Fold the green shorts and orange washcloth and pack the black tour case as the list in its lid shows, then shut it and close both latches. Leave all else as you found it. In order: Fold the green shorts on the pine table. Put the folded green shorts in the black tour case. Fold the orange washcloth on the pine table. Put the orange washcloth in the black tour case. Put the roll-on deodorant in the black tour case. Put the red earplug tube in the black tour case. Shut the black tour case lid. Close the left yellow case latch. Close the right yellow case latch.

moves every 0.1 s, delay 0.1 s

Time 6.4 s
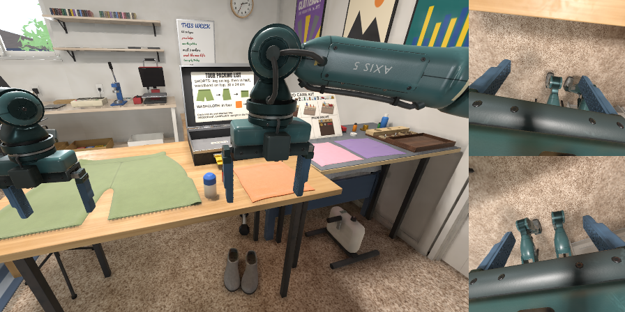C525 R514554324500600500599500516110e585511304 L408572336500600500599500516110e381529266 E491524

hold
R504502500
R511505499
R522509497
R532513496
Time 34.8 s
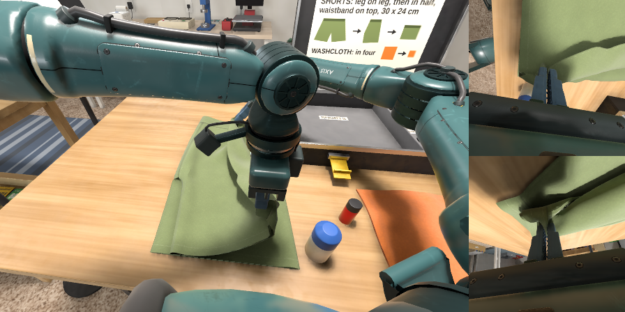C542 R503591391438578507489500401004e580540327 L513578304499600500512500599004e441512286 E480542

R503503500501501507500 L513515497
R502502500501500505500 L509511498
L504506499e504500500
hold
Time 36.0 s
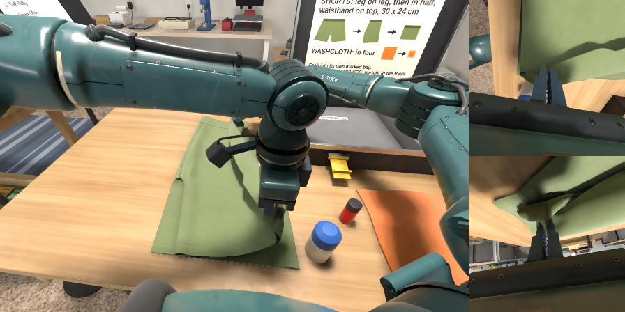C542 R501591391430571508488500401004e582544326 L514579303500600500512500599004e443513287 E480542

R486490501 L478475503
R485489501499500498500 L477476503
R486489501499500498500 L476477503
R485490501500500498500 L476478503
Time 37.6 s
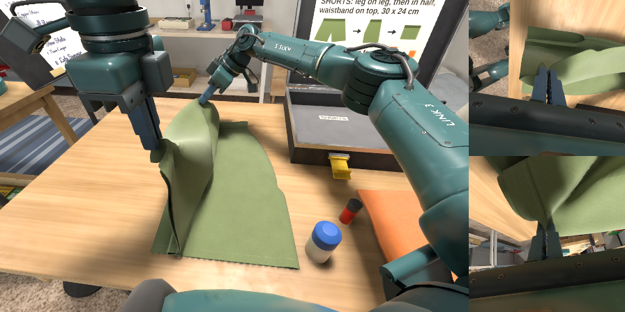C542 R475576394436577507488500401004e557534331 L469548309501600500512500599004e407504271 E480542

R482497502 L468496504
R486499501 L474497504
R490500501 L482499503
L491500501
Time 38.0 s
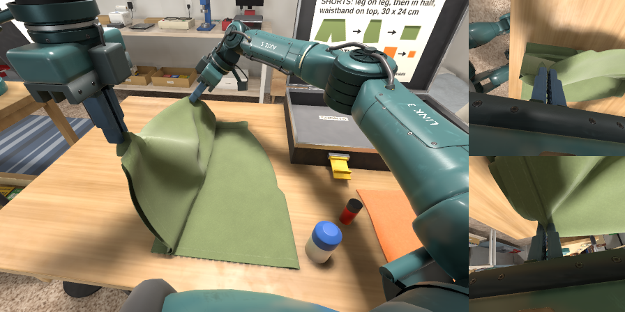C542 R468575395436577507488500401004e550534331 L457546311501600500512500599004e399505265 E480542

hold
R500500500
hold
hold
hold
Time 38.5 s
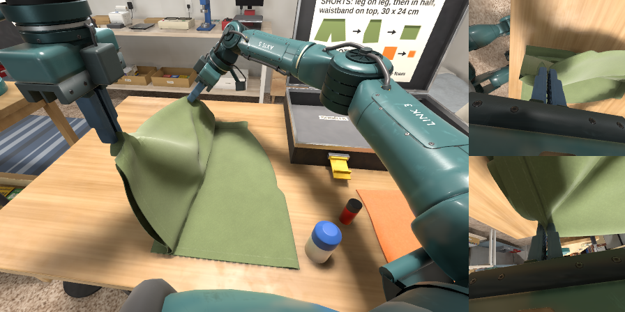C542 R467575395436577507488500401004e548534331 L455546311500600500512500599004e398506265 E480542

hold
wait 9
R499499500 L497499500
R497499501 L493498501
R495498501500500501500 L489496502
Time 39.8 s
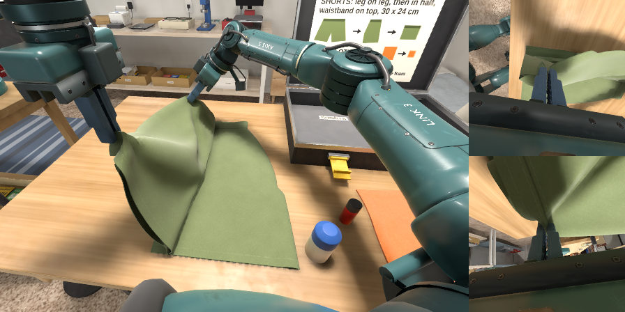C542 R467575395436577507488500401004e548534331 L454546311500600500512500599004e398506264 E480542

R494498500 L486495502
R493498501501500502500 L484495501
R493498501 L483496501
R494498501 L484496502
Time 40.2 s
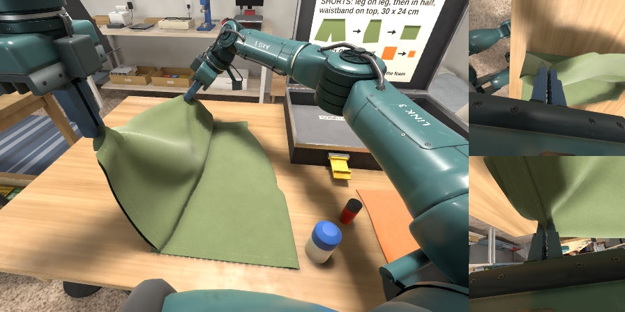C542 R464574395435575508488500401004e546534331 L448544311501600500512500599004e395506262 E480542

R494497501500500501500 L485495502
R494497500 L488496502
R496499500500500501500 L491497501
hold
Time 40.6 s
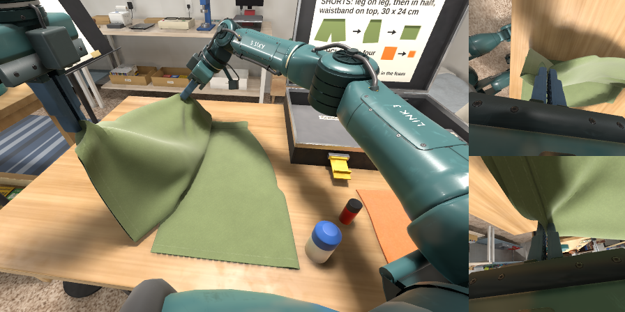C542 R462573395434575508489500401004e543534331 L443543312501600500512500599004e393507260 E480542

hold
hold
L500500500
hold
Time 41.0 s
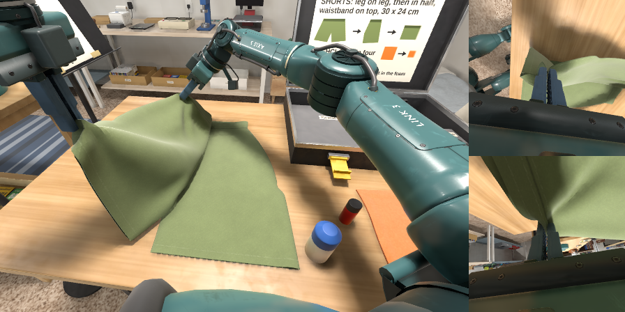C542 R462573395433574508489500401004e543535331 L442542312500600500512500599004e392507260 E480542

hold
hold
hold
hold
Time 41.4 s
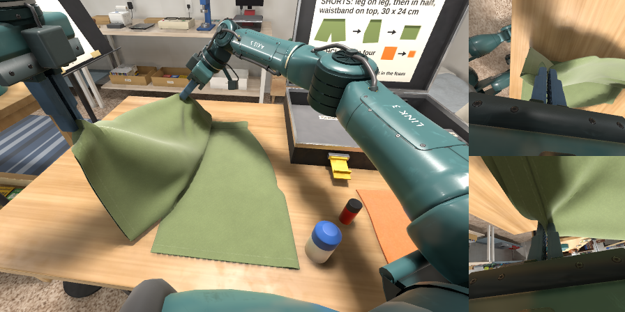C542 R462573395433574508489500401004e543535331 L442543312500600500512500599004e392507260 E480542

hold
L501500500
R503500500 L505500499
R507501499 L511501498
R512502499 L520503497501501500500
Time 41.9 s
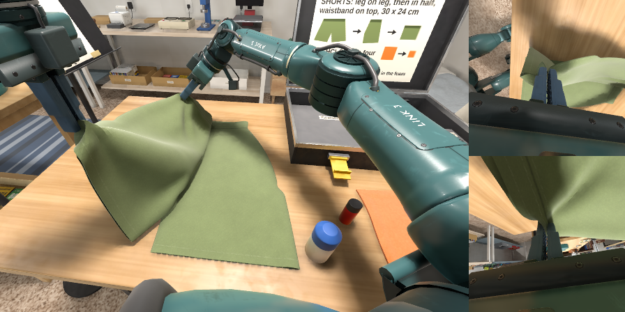C542 R463573395433574508489500401004e543535331 L443543312500600500512500599004e393507260 E480542

R516503498 L526505496
R517504498500500501500 L528506496e514494509
R517504498e521498500 L529507496
R517504498e520498499 L528507496
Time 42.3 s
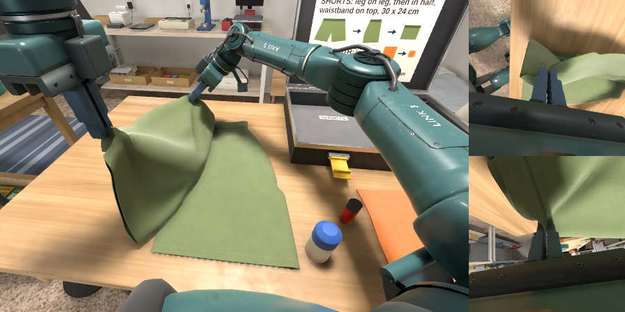C542 R469574394433574508488500401004e551535331 L454545311500600501512499599004e397505263 E480542

R516504498 L527507496500500500500
R516506498500500501500 L527508496
R516506499 L528509496
R516506499 L528509496
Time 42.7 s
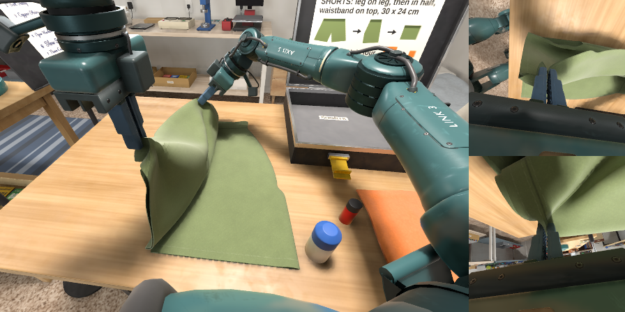C542 R476576394432573508488500401004e560535331 L466548309500600500512500599004e403504268 E480542

R515506498500500501500 L528510496
R516507498500500502500 L527512496
R516508499 L527513496
R515508499500500502500 L525513497
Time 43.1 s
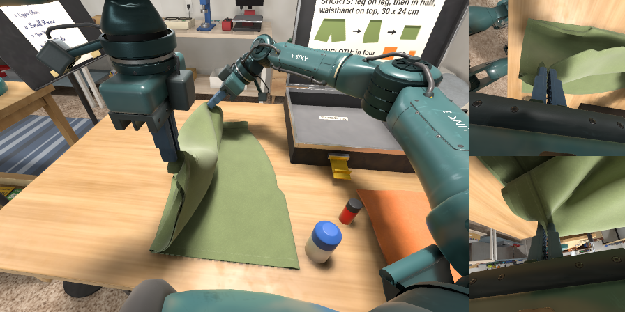C542 R483579393431572508488500401004e567537330 L478553307500600500512500599004e410504273 E480542

R514508499 L524514497
R514509499501500501500 L523515497
R513510498501500502500 L521517497
R514511499 L520519497
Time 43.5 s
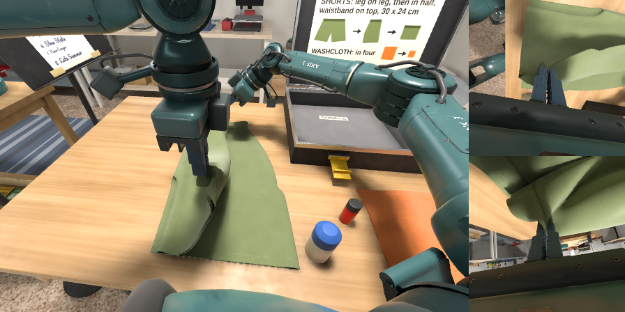C542 R489583392429570509489501401004e573540329 L488559306500600501512499599004e418505278 E480542

R513511499500500502500 L519521497
R512511499500500502500 L518522498e516504507
R511511500500500502500 L516523498e515505507
R508510500500500502500 L512519498
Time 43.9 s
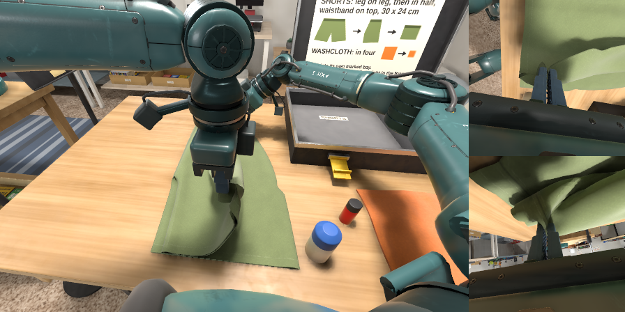C542 R495588392427568509488500401004e578543327 L496569305500600501512500599004e425507281 E480542

R505508500 L508514499
R503504499 L504507500
hold
hold
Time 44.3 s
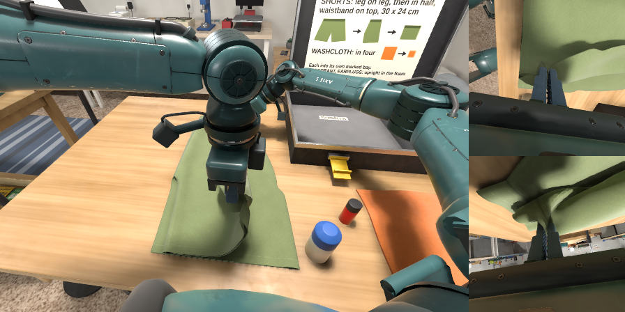C542 R497590392426567509488500401004e580545326 L499574305500600501512499599004e428510283 E480542

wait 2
R496497501 L496494500
R493494501500500499500 L491488501
R488490501500500498500 L485482502
R485487502500501498500 L480477503
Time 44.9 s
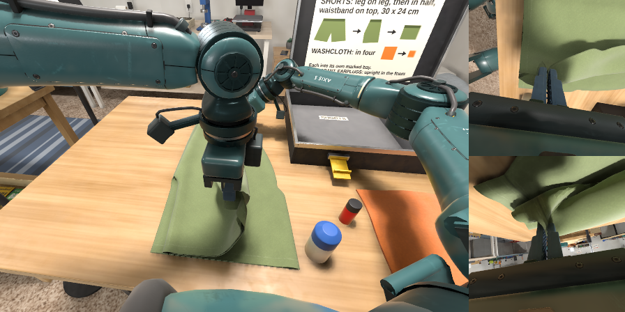C542 R495589392427567509489500401004e579544327 L498572305500600501512499599004e426509283 E480542

R483486502500500498500 L478475503
R483487502499500498500 L477476503
R482487502499500498500 L476477503
R481487502500500498500 L475478503
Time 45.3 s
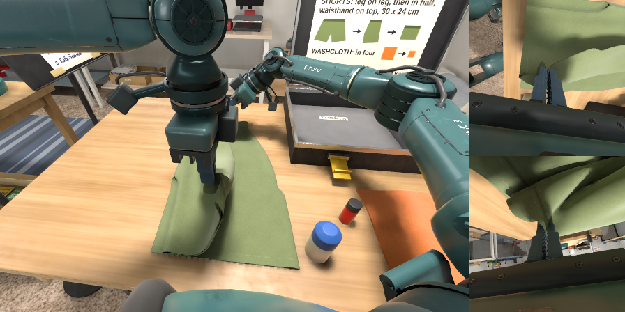C542 R488584393429570508488500401004e573541329 L488561306500600501512499599004e419506278 E480542

R481488502 L474479504499499500500
R481488502500501498500 L473479504
R481489502 L472480504
R480489501500500499500 L472482503
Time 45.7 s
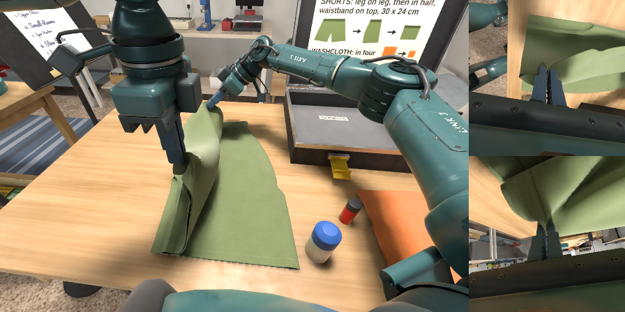C542 R480579394431572508488500401004e565538331 L477552308500600500511500599004e411504273 E480542

R480490501500500499500 L471483504
R480491502 L470484504e485496486
R480492502501500499500 L470487504
R480492502501500499500 L471489503
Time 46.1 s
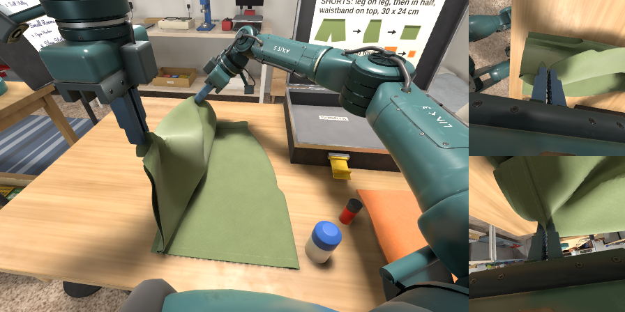C542 R472574394432573508488500401004e556535331 L465545309501600500511500599004e404503268 E480542

R483494501500500499500 L475492502
R488497501500500499500 L482495502
R494499501 L492498501
hold
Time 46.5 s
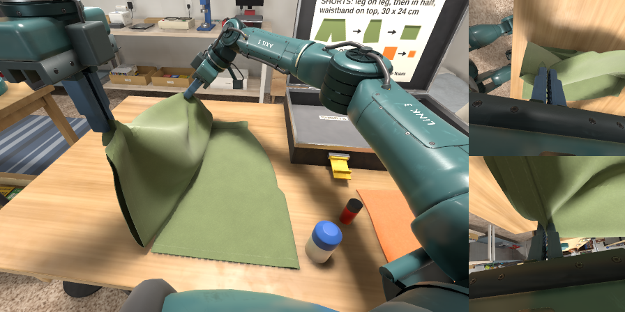C542 R465572395433574508488500401004e547534331 L454541310500600500511500599004e398504263 E480542

L500500500
hold
hold
hold
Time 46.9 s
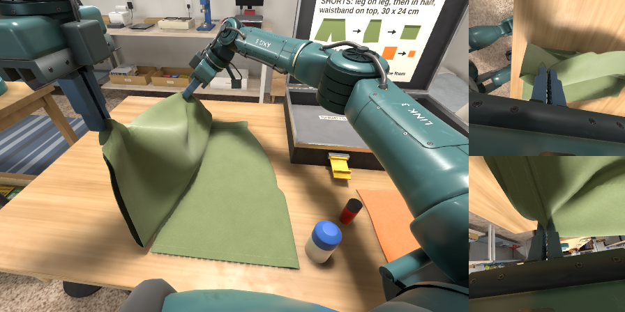C542 R464572395433574508488500401004e546534331 L454541310500600500511500599004e398504263 E480542

hold
hold
hold
hold
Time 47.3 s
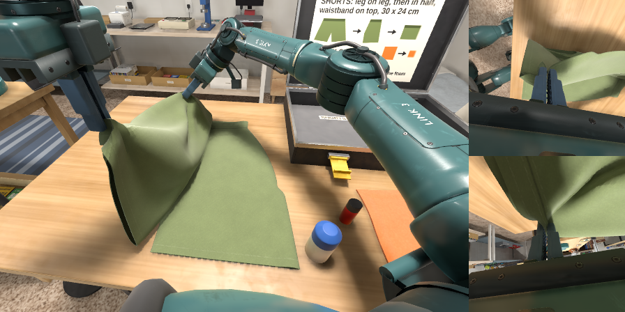C542 R464572395433574508488500401004e546534331 L454541310500600500511500599004e398504263 E480542

hold
hold
hold
hold
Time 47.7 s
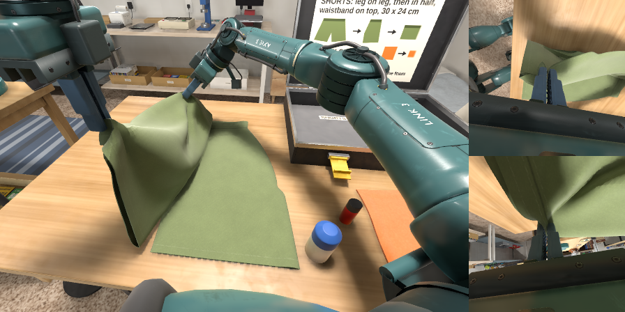C542 R464572395433574508488500401004e546534331 L454541310500600500511500599004e398504263 E480542

hold
hold
hold
hold
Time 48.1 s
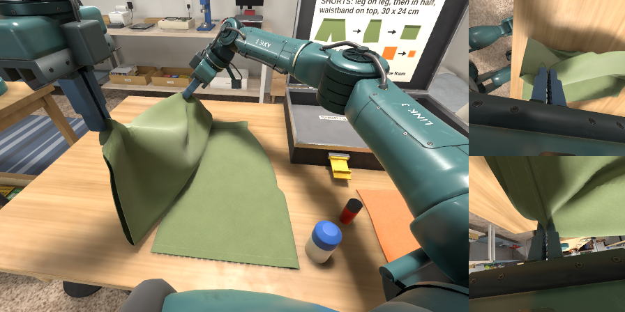C542 R464572395433574508488500401004e546534331 L454541310500600500511500599004e398504263 E480542

hold
hold
hold
hold
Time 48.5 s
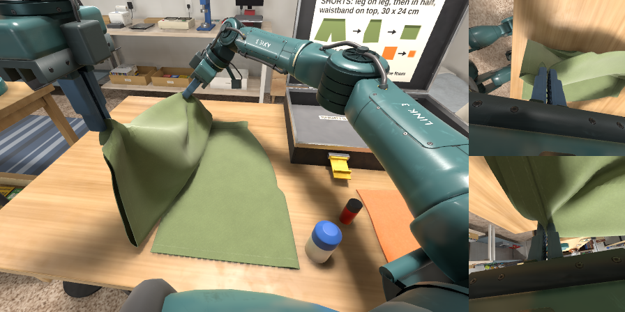C542 R464572395433574508488500401004e546534331 L454541310500600500511500599004e398504263 E480542

hold
hold
L500501500
R502504500 L501505500
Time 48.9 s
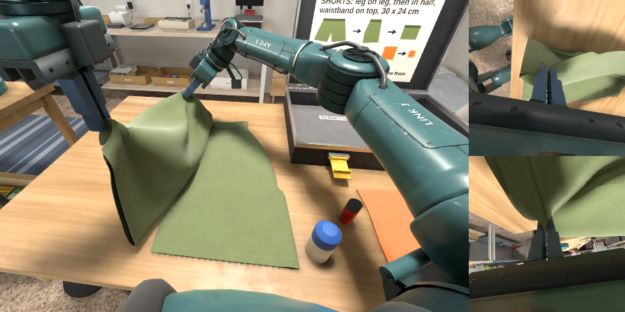C542 R464572395433574508488500401004e546534331 L454541310500600500511500599004e398504263 E480542

R505508500 L502510499
R508513500499500500500 L505517499500501500500
R510514499 L508521499
R512513499 L511522499
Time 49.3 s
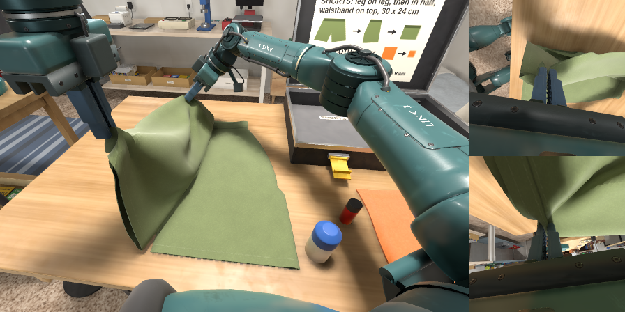C542 R466575395433574508488500401004e549535331 L455545310500600500512500599004e398505264 E480542

R512512499 L514521498
R512510499500500501500 L517519497
R513508498e515500500 L519518497
R515507498500500502500 L521515498e512499509
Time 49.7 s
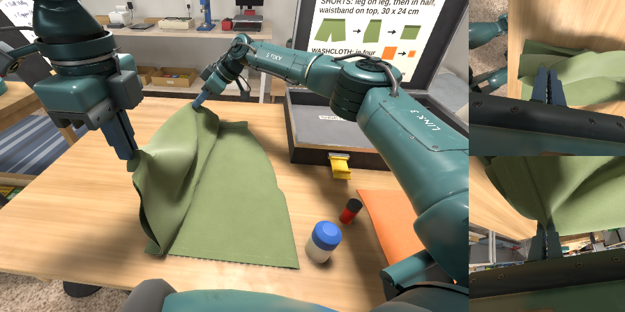C542 R471580394433574508488500401004e555538332 L460554309500600500512500599004e399508267 E480542

R515506499500500502500 L523513497
R516505499500500502500 L524510497
R516505499500500502500 L523511497
R516506498500500502500 L524510497
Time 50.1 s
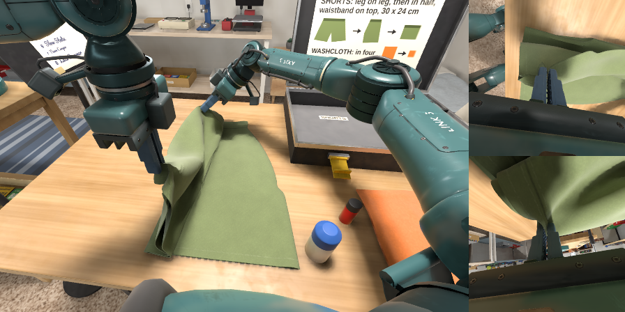C542 R477583394431572508488500401004e562539331 L470560308500600500512500599004e405508272 E480542

R516506498500500502500 L525510497
R515505499500500502500 L524511497
R514505499500500502500 L522513497
R513506499501500503500 L522514497
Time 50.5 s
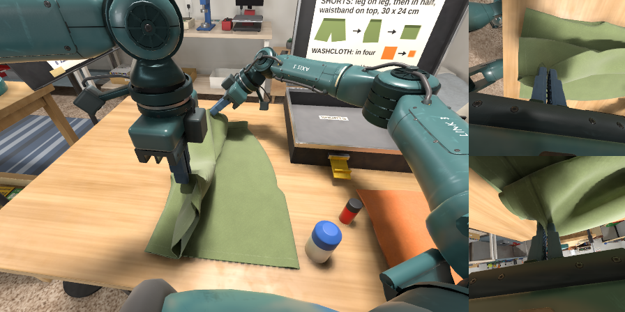C542 R484585393429570508488499401004e569541330 L480565307500600500512500599004e412509277 E480542

R513507499501500503500 L522514497
R513507499500500503500 L522515497
R511506499500500503500 L520516497
R510506499500500503500 L519516497
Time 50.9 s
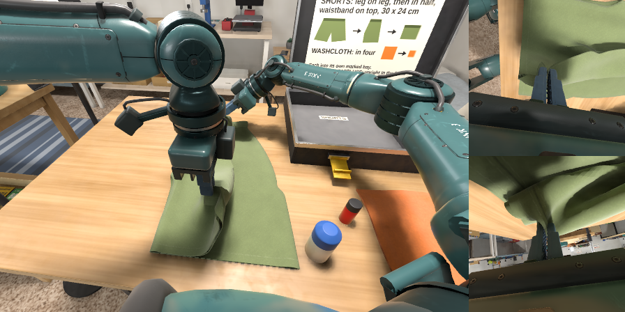C542 R490588392426567508488500401004e575544328 L490571306500600500512500599004e420511281 E480542

R509506499500500502500 L518517497
R508506500500500502500 L517519498
R506505500500500502500 L515520499
R506506500500500502500 L514522498
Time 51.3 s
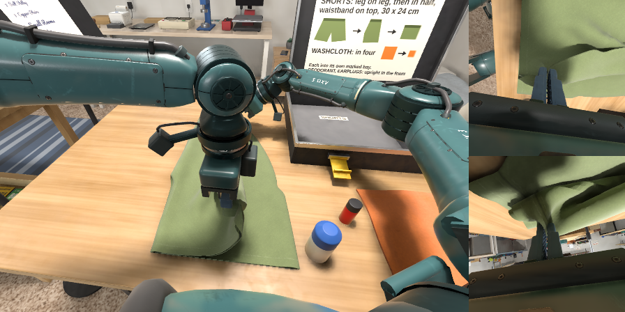C542 R494590392424564508489499401004e579546327 L498579305500600500512500599004e426514285 E480542

R505505499501500502500 L513522498e513507505
R503504499 L510518499
R502503500500500501500 L506512499
L502506499
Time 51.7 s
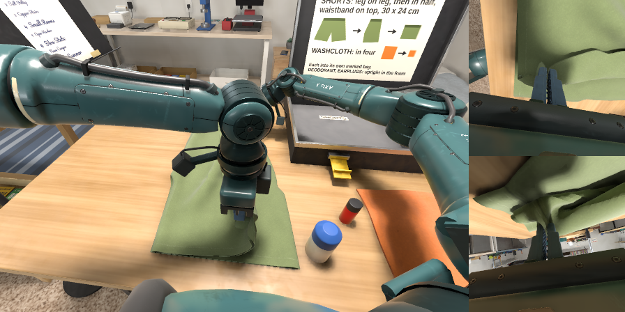C542 R496592392422562509489500401004e581548326 L503587304500600500512500599004e432517287 E480542

L500502500
hold
hold
hold
R501500499 L502500500
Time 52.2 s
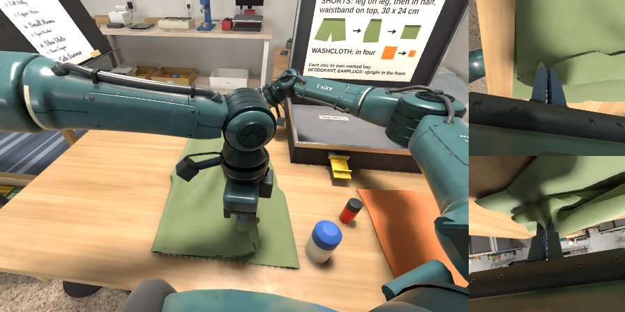C542 R496593392422562509489499401004e581549326 L504589304500600500512500599004e433518287 E480542

R503500499 L505501499
R505500499 L506502499
R505500499500501500510 L506501499500500500510
R504499499501501500508 L504500500500500500509
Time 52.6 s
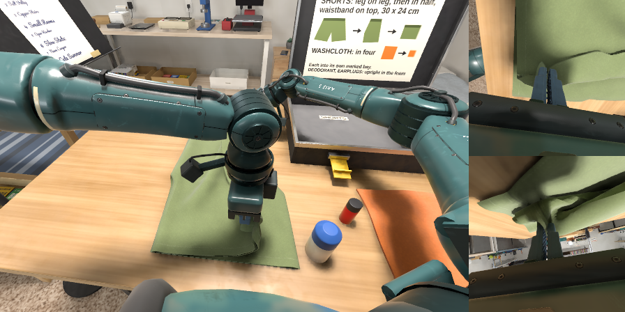C542 R497593391422562509488500401005e582549326 L505590304500600500512500599004e434519288 E480542

R503498500501500500514 L503498500500500500517
R502497500 L502497500
R502497500499500500525 L502497500500500500519
R503497499 L503498500
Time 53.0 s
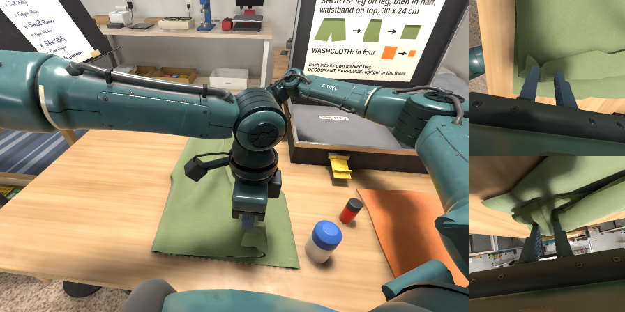C542 R499592391422562510488500401026e583548325 L507589304500600500512500599029e435518288 E480542

R504498499500500500519 L503498499500500500516
R503498499 L503498499
R504496500 L503496499
R509488499500500498500 L505487500
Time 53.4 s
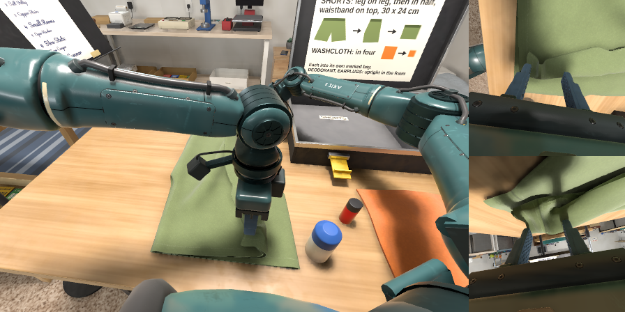C542 R500591391422562509488500401050e585548325 L508588304500600500512500599050e436518288 E480542

R516480498499500496500 L508478499
R518475497499500495500 L510473498
R518475497499500495500 L509473499
R512473498499500494500 L503472500
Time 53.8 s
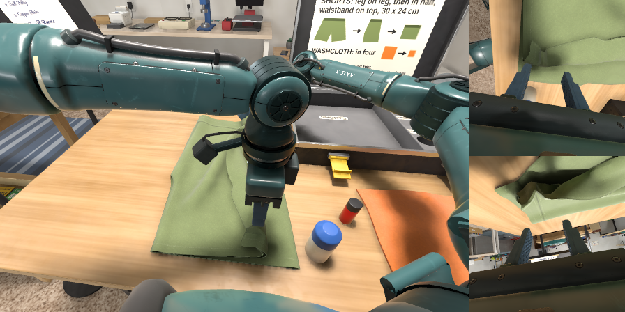C542 R506582390425566509488500401050e588543323 L511578303500600500512500599050e439515287 E480542

R506472499499500492500 L497469501
R502471499499499490500 L494468501
R502473499499499491500 L494470501e496484493
R502483500499500494500 L497482501
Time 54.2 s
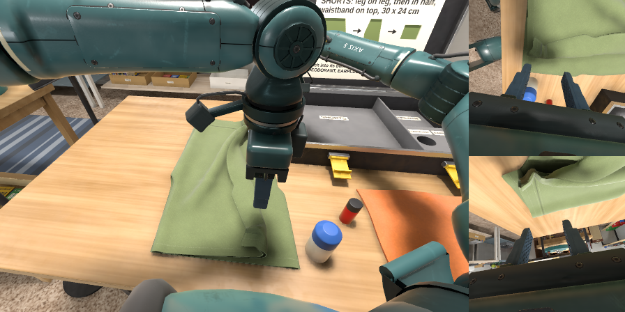C542 R509570390434574508488500401050e587535323 L511565304500600500512500599050e438510285 E480542

R501495500 L499494500
R500500500500500500500
hold
hold
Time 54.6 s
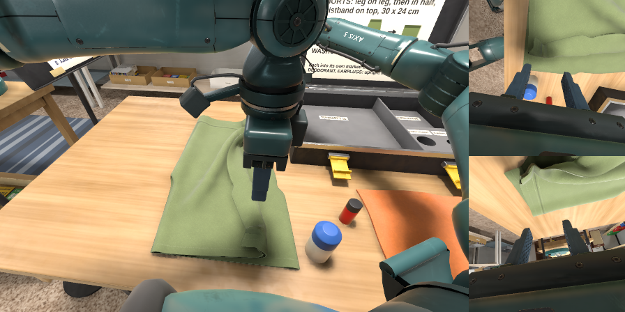C542 R510567390436577508488500401050e586532324 L510562304500600500512500599050e438507284 E480542

hold
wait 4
L495504502500500500504
L489509505501500500513
L483515509
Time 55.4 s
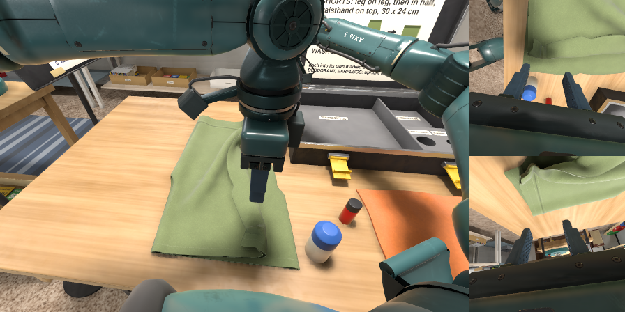C542 R510567390436577508488500401050e586532324 L508564304500600500512500599058e437507284 E480542

L479520510500500500509
L478523511
L479525511500499500508
L481526510
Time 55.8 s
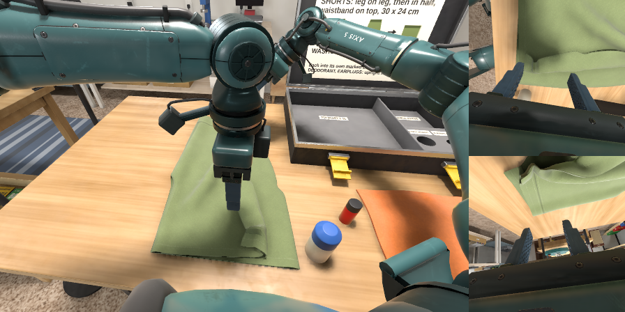C542 R510567390436577508488500401050e586532324 L500572309500600500512500599076e430512285 E480542

L483527510
L486527509
L488528509
L489530508
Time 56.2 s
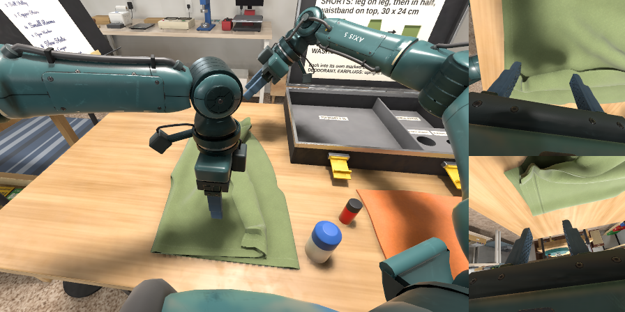C542 R510567390436577508488500401050e586532324 L493584313500600500511500599079e424518285 E480542

L491530508e496513502
L493525506
L496517504
L498509502
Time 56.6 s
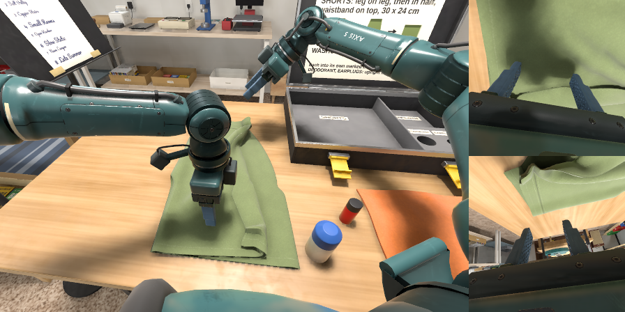C542 R510567390436577508488500401050e586532324 L489595316500600500511500599079e422524286 E480542

hold
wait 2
L500500500
L500502500
L500503500
